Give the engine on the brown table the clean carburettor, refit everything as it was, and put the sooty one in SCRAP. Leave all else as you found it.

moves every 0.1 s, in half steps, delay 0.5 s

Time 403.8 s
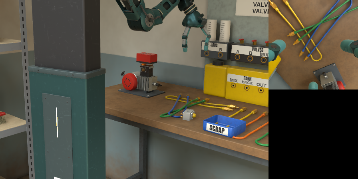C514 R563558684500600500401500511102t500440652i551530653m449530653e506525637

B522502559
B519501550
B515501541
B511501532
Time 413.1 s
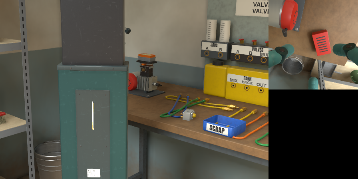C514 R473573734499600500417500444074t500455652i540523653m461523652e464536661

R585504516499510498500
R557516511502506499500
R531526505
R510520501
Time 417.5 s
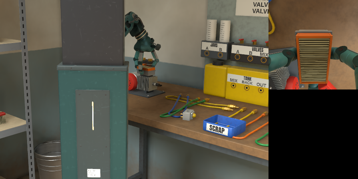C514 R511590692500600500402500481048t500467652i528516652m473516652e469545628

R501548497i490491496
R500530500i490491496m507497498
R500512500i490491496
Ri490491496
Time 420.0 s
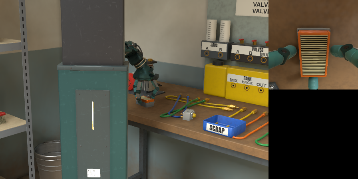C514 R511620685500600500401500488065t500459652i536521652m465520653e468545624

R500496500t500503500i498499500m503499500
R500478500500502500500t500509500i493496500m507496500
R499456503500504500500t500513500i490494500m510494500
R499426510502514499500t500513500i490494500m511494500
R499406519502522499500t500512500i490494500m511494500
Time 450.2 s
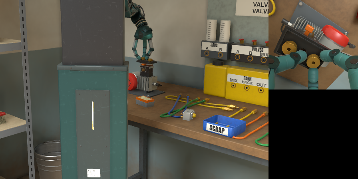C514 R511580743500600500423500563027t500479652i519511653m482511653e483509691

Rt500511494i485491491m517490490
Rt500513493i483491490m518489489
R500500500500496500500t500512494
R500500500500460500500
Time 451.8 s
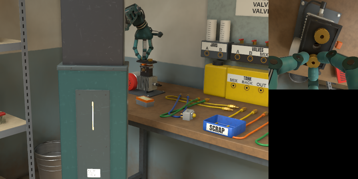C514 R511580743500600500426500433017t500483652i514508652m485508653e480530669

R500494500i485492492m517490490
R501486497
R505474488500502500500
R512470472498504501500
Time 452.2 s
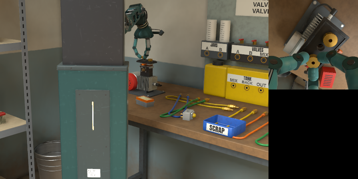C514 R511578743500600500445500417017t500483652i514508652m485508653e481532666

R523480448500510500500
R534498423500516500500
R538516409498522501500
R538526406498526501500
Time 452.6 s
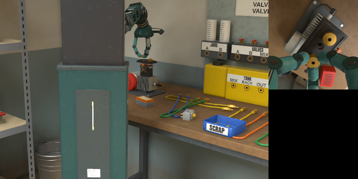C514 R512577742500600500444500417017t500483652i514508652m485508653e481532666

R537542412500528500500
R534556418500530500500
R529570430499530498500
R526580441497530499500
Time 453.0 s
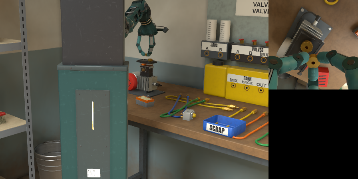C514 R517574730500600500437500422017t500483652i514508652m485508653e482535660

R521590453497528499500
R516596463500528500500
R510602473500526500500
R506602483501524497500
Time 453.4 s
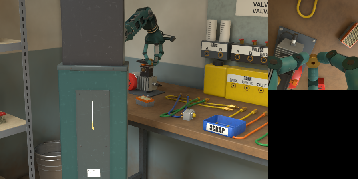C514 R524582714499600501424500435017t500483652i514508652m485508653e480541646

R504590491501516497500
R501576497502508499500
R500552500
R499532498
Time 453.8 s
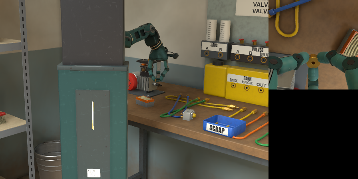C514 R529603703499600500411499454017t500483652i514508652m485508653e478543640

R500514500
hold
hold
R500502500t500509496i489494494m512492493
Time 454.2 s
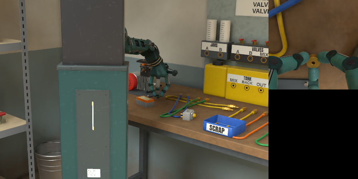C514 R529621701499600500407499464017t500483652i514508652m485508653e479542642

Rt500503499i496498498m504497498
R500500500t500499500i501500500m499500500
Rt500498500
Rt500498500i501501500m499501500
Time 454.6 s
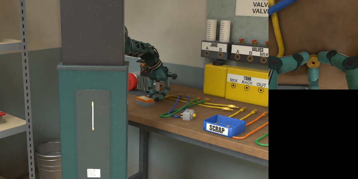C514 R529624701500600501407500464017t500483652i514508652m485508652e480542643

R500498500t500498500i502501500m498501500
R500486500t500494500i505503500m494503500
R500468500498502501500i505503500m494503500
R498442501500508500500
R498422504500516500500
R498408508500534500500
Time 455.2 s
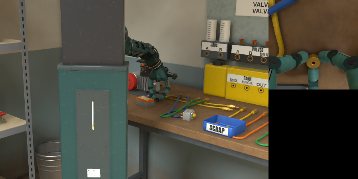C514 R529623701500600501407500464021t500481652i516509652m484509653e480542643

R497400515498550501500
R494396526498562501500
R491400537498566501500
R488406551498566501500
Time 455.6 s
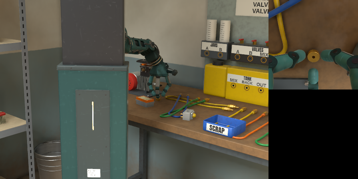C514 R530617701500600500406500466033t500476652i521512652m478512653e479542641

R485414562498566501500
R479428576498566501500
R477444589498564501500
R477464592498554501500
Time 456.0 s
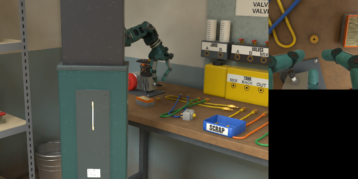C514 R529597704500600501400500498034t500475652i522512652m478513653e479541645

R478480586498542501500
R481498564498524501500
R489508536500510500500
R495510515
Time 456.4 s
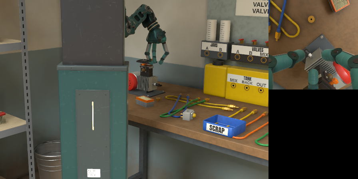C514 R525579716500600501410500544034t500475652i522512652m477513653e484533663

hold
hold
hold
R501506502t500502500i498499500m503498499
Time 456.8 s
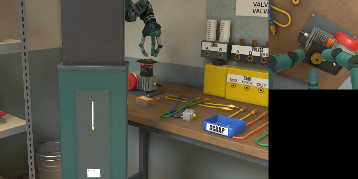C514 R521574733500600499428500569034t500475652i522512652m477513653e487517683

R501512502i497498499m504498498
R500516500t500506498i492495497m509495496
R500514500t500500501i499500500m501500500
R500514500t500504498i495497498m505497498
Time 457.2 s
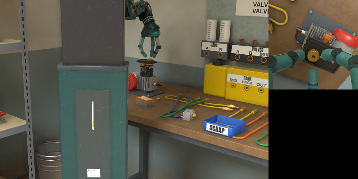C514 R520576735500600500429500570034t500475652i522512652m477513653e487515685

R501512502t500499501i502501502m498501502
R500510500t500503499i497498499m503498499
Rt500507498i492495496m507496497
Rt500499501i502501501m498501501
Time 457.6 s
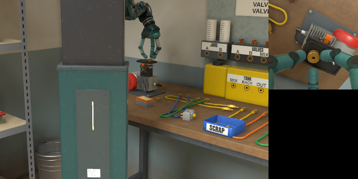C514 R520578735500600500429500570027t500478652i519511651m481511651e487514685

Rm496502502
Rt500496501i505503502
Rt500498501i503501501
Rt500504500i496498500m503498500
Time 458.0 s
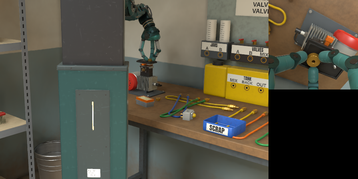C514 R520580735500600500429500570023t500479652i517510652m483510651e487514686

Rm504498500
Rt500505500
Rm504498500
Rt500501499m501500499
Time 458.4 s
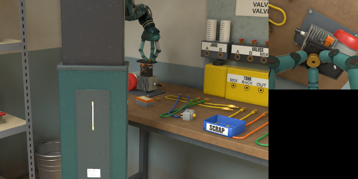C514 R520580735500600500429500570026t500479652i518511652m482511652e487514686

Rt500506497i492495496m507496496
R500500500t500510495i486492493m512493493
Ri487493493
R500498500500474500500m510494495
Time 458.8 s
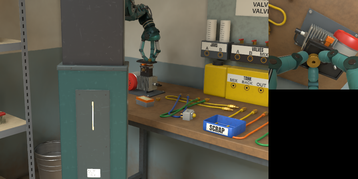C514 R520580735500600500429500570021t500481653i517510653m484509652e487514686

R500500500501430502500i489493494
R500498500501398502500
R500498500502388499500t500511495i487492493m511493494
R499500503502384499500t500513494m514492493
R500500504503384501500t500516493i487492493m517490491
R498500508503382501500i487493492
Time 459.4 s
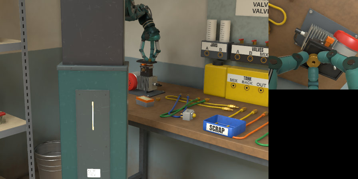C514 R520581735500600500424500565018t500482652i515509652m486508652e487515685

R494502517505382501500i491495494m523487488
R491502524505404501500i496498497
R485502530508448502500
R478500534i500500501
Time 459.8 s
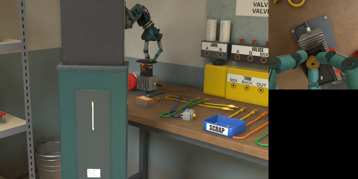C514 R521580734500600499400500495021t500479653i512507651m481511653e483528672

hold
Rt500513494m513493493
Ri498499499
R474498536506498506500
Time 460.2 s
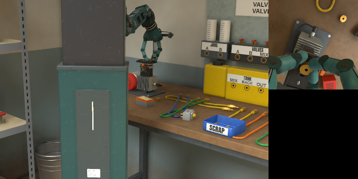C514 R523580731502600497431499427013t500480653i500500644m479512654e484534662

Rt500513494
R474498536m512493493
hold
Ri497498499
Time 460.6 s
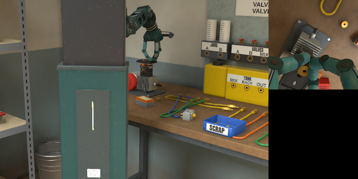C514 R524581731502600498437500423002t500485652i501501645m490506649e484534661

Rm513493493
Rt500512494
Rt500512494
Rt500513494
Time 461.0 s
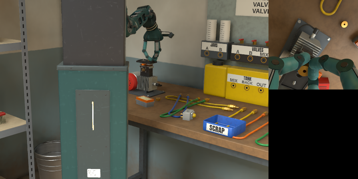C514 R524580731502600497437499423002t500485652i501501645m490506650e484534661

Ri497498498
hold
Rt500513493
hold
Rt500508495i502501500m507496495
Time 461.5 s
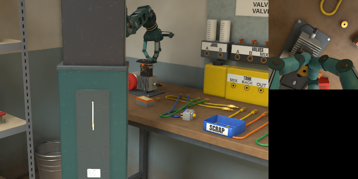C514 R524580731502600497437499422001t500486652i501500646m490506650e484534661

Rt500498498i512507504m497502500
Rt500490500i520512506m488507502
Rt500489501i519511506m486508503
Rt500488501m484509504
Rt500488502m484509505
Rt500488503m486508504
R474496536507502505500t500486504
R488504511499536503500t500497501m499501500
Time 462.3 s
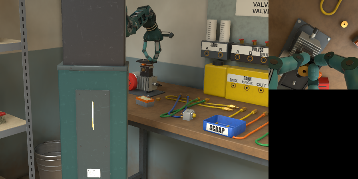C514 R524581731502600497437499423012t500484651i513508650m490506649e484534661

R501498497499574503500t500503499i499500500m505497499
R507498492501596502500t500505499m506496499
R506498494500602500500
R499500503499602498500t500502500
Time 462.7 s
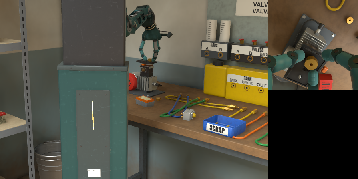C514 R521580735501600500437500422039t500473652i522513652m474515653e484534662

R495500507499600498500
R496500505499600498500
R498498501498596501500
R501498497498564501500
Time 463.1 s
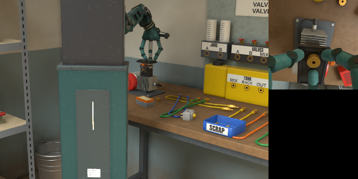C514 R521580735499600500406499465035t500474652i521512652m477513653e483532666

hold
R499500498500504500500
hold
hold
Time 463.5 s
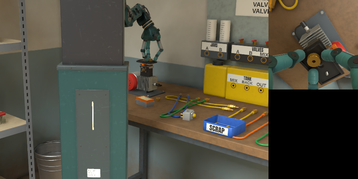C514 R520580736500600500407500536033t500475652i521512652m478513653e484524677

hold
hold
R517500490
R527500482
